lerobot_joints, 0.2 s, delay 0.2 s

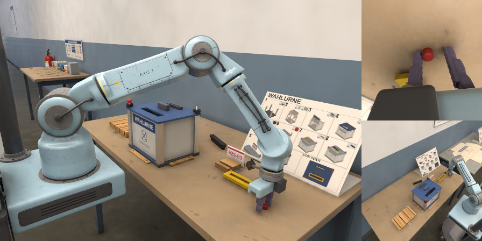R joints 24 65 -23 84 23 45 16, 528 -358 817, 0 0 -100, -100 0 0, 34. Torso joints 588. Camera -97 -738 1297, 58 76 -31, 80 -60 1
{"j1.pos": 23.6, "j2.pos": 64.5, "j3.pos": -23.3, "j4.pos": 84.0, "j5.pos": 23.0, "j6.pos": 45.1, "j7.pos": 15.7, "grip.pos": 47, "t1.pos": 587.6}

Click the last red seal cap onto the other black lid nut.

{"j1.pos": 23.7, "j2.pos": 64.9, "j3.pos": -23.1, "j4.pos": 84.0, "j5.pos": 23.3, "j6.pos": 44.6, "j7.pos": 15.7, "grip.pos": 0, "t1.pos": 587.6}
